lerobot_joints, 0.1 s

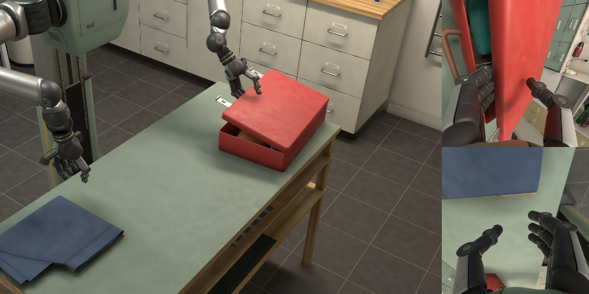R joints 94 85 -117 128 -63 -10 -53, 351 -364 110, 7 13 -99, -100 -1 -7, 45, tips 0 -32 145, 23 30 146, 0 31 146, -23 31 147. L joints 78 75 -105 125 -29 -48 -60, 550 337 160, 70 6 -71, 71 8 70, 40, tips 0 29 145, 23 -29 146, 0 -29 146, -23 -29 146. Torso joints 806. Base. Camera 1453 -1243 1190, -45 68 -58, 82 57 5
{"right_j1.pos": 94.0, "right_j2.pos": 85.5, "right_j3.pos": -116.8, "right_j4.pos": 127.8, "right_j5.pos": -63.3, "right_j6.pos": -10.0, "right_j7.pos": -52.6, "right_grip.pos": 36, "right_thumb_x.pos": 0.0, "right_thumb_y.pos": -32.1, "right_thumb_z.pos": 144.8, "right_index_x.pos": 23.0, "right_index_y.pos": 30.4, "right_index_z.pos": 146.4, "right_middle_x.pos": 0.0, "right_middle_y.pos": 30.7, "right_middle_z.pos": 146.4, "right_ring_x.pos": -23.0, "right_ring_y.pos": 30.6, "right_ring_z.pos": 146.6, "left_j1.pos": 77.6, "left_j2.pos": 75.1, "left_j3.pos": -104.8, "left_j4.pos": 124.9, "left_j5.pos": -29.0, "left_j6.pos": -48.2, "left_j7.pos": -60.5, "left_grip.pos": 32, "left_thumb_x.pos": 0.0, "left_thumb_y.pos": 28.8, "left_thumb_z.pos": 144.8, "left_index_x.pos": 23.0, "left_index_y.pos": -29.3, "left_index_z.pos": 146.4, "left_middle_x.pos": 0.0, "left_middle_y.pos": -29.4, "left_middle_z.pos": 146.4, "left_ring_x.pos": -23.0, "left_ring_y.pos": -28.7, "left_ring_z.pos": 146.4, "t1.pos": 806.1, "forward.pos": 0.0, "left.pos": 0.0, "turn_left.pos": 0.0}

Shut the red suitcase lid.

{"right_j1.pos": 94.0, "right_j2.pos": 85.5, "right_j3.pos": -116.8, "right_j4.pos": 127.8, "right_j5.pos": -63.3, "right_j6.pos": -10.0, "right_j7.pos": -52.6, "right_grip.pos": 36, "right_thumb_x.pos": 0.0, "right_thumb_y.pos": -32.0, "right_thumb_z.pos": 144.7, "right_index_x.pos": 23.0, "right_index_y.pos": 29.9, "right_index_z.pos": 146.3, "right_middle_x.pos": 0.0, "right_middle_y.pos": 30.0, "right_middle_z.pos": 146.3, "right_ring_x.pos": -23.0, "right_ring_y.pos": 30.0, "right_ring_z.pos": 146.5, "left_j1.pos": 75.8, "left_j2.pos": 74.9, "left_j3.pos": -105.8, "left_j4.pos": 124.3, "left_j5.pos": -24.9, "left_j6.pos": -48.6, "left_j7.pos": -63.2, "left_grip.pos": 35, "left_thumb_x.pos": 0.0, "left_thumb_y.pos": 30.8, "left_thumb_z.pos": 144.7, "left_index_x.pos": 23.0, "left_index_y.pos": -29.6, "left_index_z.pos": 146.7, "left_middle_x.pos": 0.0, "left_middle_y.pos": -31.1, "left_middle_z.pos": 146.2, "left_ring_x.pos": -23.0, "left_ring_y.pos": -31.7, "left_ring_z.pos": 146.4, "t1.pos": 806.2, "forward.pos": -0.1, "left.pos": 0.1, "turn_left.pos": 0.0}
